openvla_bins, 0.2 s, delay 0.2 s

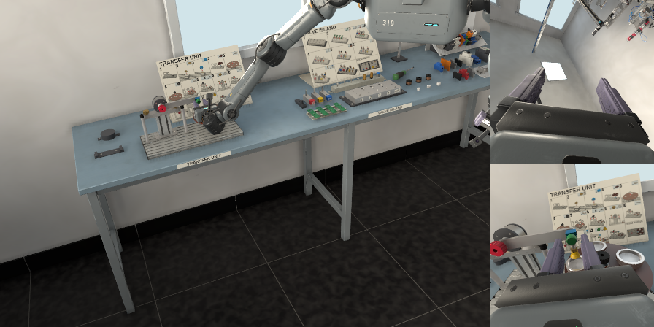R -197 -260 2039, -35 -49 80, 93 -26 24, 32. L 676 -86 1253, -49 26 -83, 77 58 -27, 94. Base. Camera 1871, -9 -83 -55

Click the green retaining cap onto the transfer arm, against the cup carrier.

135 133 105 128 128 128 163 128 128 128 128 128 128 255 128 128 128
